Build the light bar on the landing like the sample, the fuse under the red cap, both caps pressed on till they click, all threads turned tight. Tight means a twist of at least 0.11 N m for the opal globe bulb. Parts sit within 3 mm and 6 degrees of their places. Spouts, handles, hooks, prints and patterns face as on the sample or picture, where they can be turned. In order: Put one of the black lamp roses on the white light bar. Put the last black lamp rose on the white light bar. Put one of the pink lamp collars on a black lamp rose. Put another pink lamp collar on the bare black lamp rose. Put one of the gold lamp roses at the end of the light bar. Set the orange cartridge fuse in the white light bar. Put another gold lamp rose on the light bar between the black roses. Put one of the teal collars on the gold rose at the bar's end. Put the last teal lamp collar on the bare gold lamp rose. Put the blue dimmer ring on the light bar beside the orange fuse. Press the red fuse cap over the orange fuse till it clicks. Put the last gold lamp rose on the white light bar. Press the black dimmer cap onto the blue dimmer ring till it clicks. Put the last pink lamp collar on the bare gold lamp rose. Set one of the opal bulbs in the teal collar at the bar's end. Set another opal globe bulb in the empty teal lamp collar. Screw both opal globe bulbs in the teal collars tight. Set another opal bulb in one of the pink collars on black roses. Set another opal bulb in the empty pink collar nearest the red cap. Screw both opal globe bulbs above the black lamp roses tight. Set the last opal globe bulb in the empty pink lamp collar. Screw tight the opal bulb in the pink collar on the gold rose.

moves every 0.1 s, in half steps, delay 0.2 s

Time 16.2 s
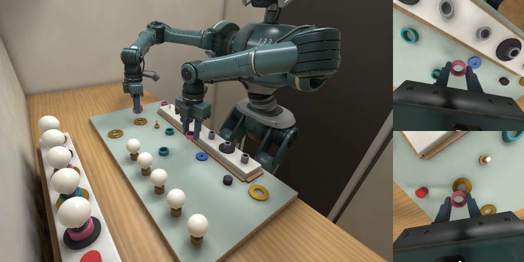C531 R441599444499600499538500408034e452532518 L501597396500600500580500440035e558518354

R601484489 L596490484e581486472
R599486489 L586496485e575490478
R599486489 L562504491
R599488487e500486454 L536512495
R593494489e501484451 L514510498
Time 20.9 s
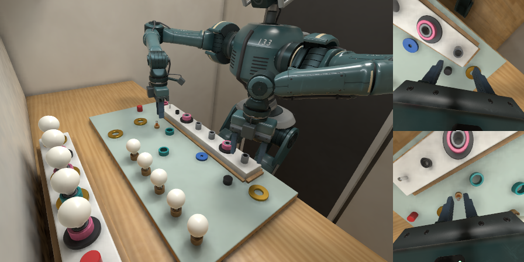C531 R467598433500600499538499408024e452531506 L542594368500600500587500450070e611522342

L522534449497488499500
R500500500 L514530470499490498500
L505520490500494500500
L501508497
L500502500
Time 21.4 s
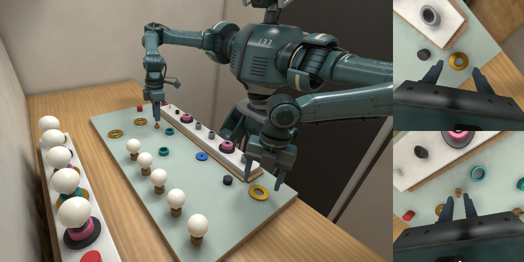C531 R463601433500600499538499408024e452532506 L550603350501600501592499461070e622528344

hold
hold
R500508500 L498510501
R500516500e500502494 L499520503
R498522501e500502494 L499526503e491510497
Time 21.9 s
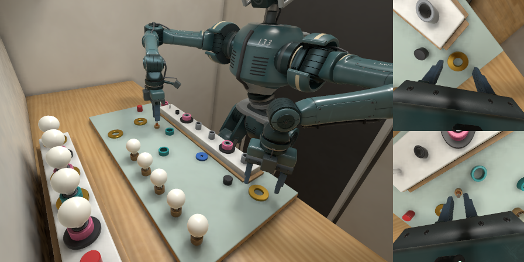C531 R463601433500600499538499408024e452532506 L550605350500600500593500462070e622529344

R500522500 L496528501
R500518500 L498524501
R499510498 L500514500
R500506500
hold
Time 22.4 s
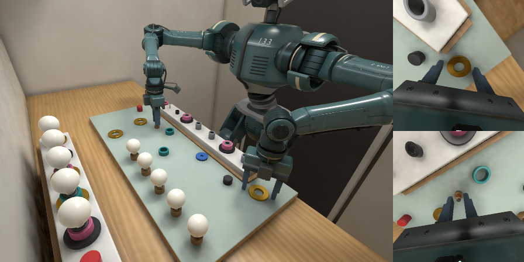C531 R463606433500600499538499408024e452534505 L550611350501600500593500462070e620531343

L500500500
R500500500500500500484 L500500500499500498460
L500500500499500498460
L500500500500500500460
L500500500500500500460
R500500500500500500497 L500500500500500500490
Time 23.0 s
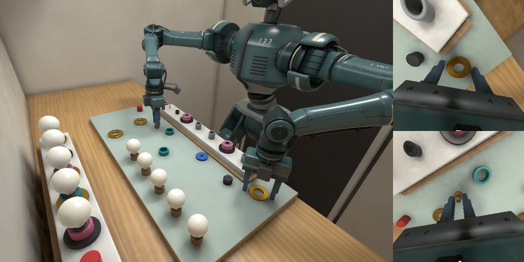C531 R463607433500600499538499408014e452534505 L550612350501600500593499462060e619531343

L500500500500500500490
R500498500 L500498500500500500490
R500486500 L500486500
R503472501 L499468504
R515454514 L494448521500506500500
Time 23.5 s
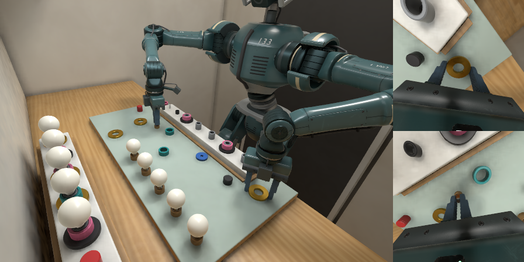C531 R463606433500600499538499408009e452534505 L550611350501600500593499462055e619531343

R529444531 L488434542500512500500
R545450549 L483434564500516500500
R562464562 L479446580500518500500
R565478565 L479466586502518499500e452470494
R559488559 L479484580502520499500e446472494
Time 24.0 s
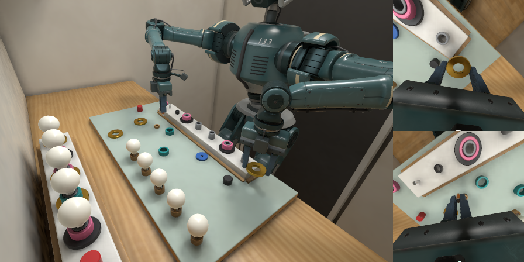C531 R471594441500600499538499408009e452529512 L547596361501600500589499454055e619527343

R541500542 L485506553502518499500e458490494
R524510524 L493522525503514501500e479500498
R511510509e501500504 L498518507501508502500e493506498
R503504503 Le499506498
hold
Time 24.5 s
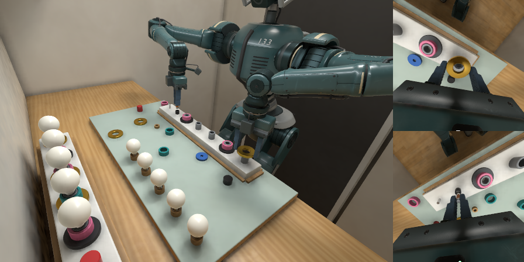C531 R483593452500600499538499408009e453528521 L544596376501600500580499440055e608522342

hold
hold
R500502500 L501502497
R500506500 L501504497
R500508500 L501508497
R500510500 L500510500
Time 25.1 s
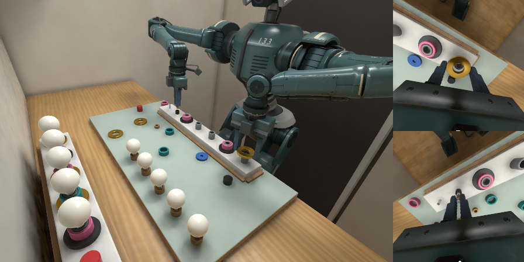C531 R483593453500600499538499408009e453528521 L544596375501600500580499440055e608523342

R500510500 L500510500
R500510500 L500510500
R500510500 L500510500
R500510500 L500510500
R500510500 L500510500
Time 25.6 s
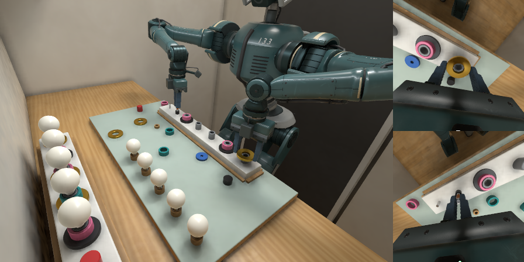C531 R483596453500600499538499408009e453529521 L544598375501600500580499440055e607524341

R500510500 L500510500
R500510500 L500510500
R500510500 L500510500
L500510500
L500510500
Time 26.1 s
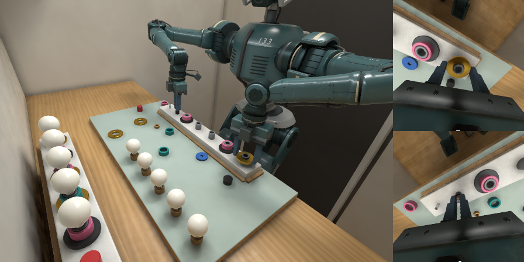C531 R483599453500600499538499408009e453530521 L544602375501600500580499440055e607526341

L500510500
L500508500
L500504500
L500502500
hold
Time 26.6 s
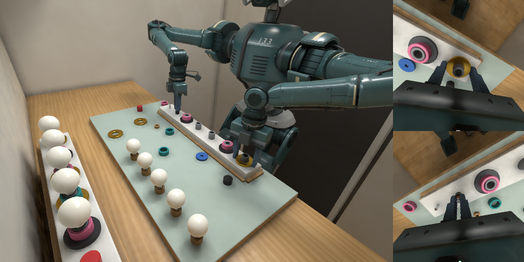C531 R483599453500600499538499408009e453531520 L544604375501600500580499440055e606527341

L500502500503500501500
hold
hold
L500500500500500500500
hold
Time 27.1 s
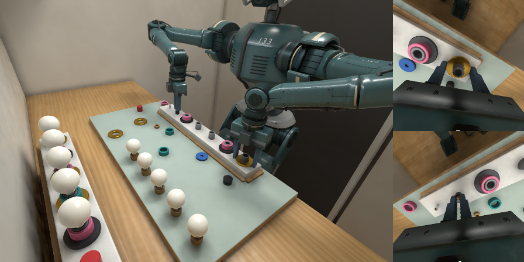C531 R483599453500600499538499408009e453531520 L544604375500600500580500440055e607527341

hold
hold
R500502500502500499509 L500500500500500500510
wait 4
R500490500 L500490500
R497476499 L498478501
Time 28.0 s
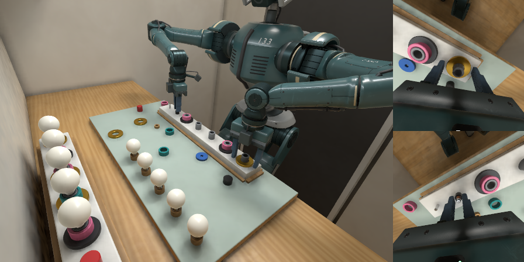C531 R483600453500600500538500408018e453531520 L544604375500600500580500440065e607527341

R475472493 L487464504
R447476485500500500540 L473454507
R422492481500500500540 L443462512
R410508476500500500540 L420484519499500498486
R406520475500502500539 L407500524e392482511
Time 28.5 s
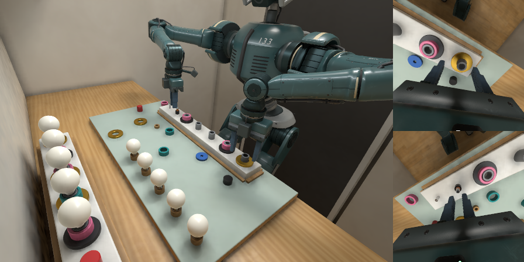C531 R477594451500600500538500408021e453529521 L541597376500600500580500440065e605524341

R405524474 L404508522
R413526477501500502500e497504476 L406512522
R422528479 L407512524
R445526484 L406512522
R470524493 L406512522
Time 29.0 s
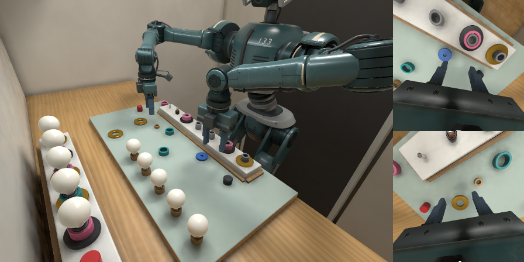C531 R452599445500600500538500407066e452531518 L517596382502600500580499440051e578521345

R486516496 L408514521
L408516521e424514545
L414518519501502502500
L423520516
L445522511
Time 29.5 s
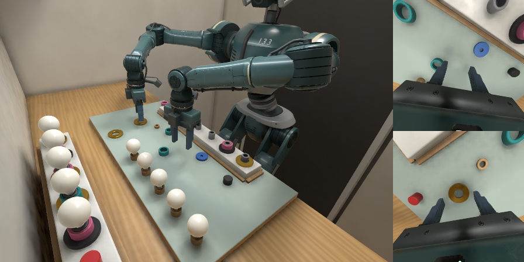C531 R444604442500600500538500407069e452533515 L491600388502600501580499440051e555525355

L468520506
L485512500
L496504499
hold
hold
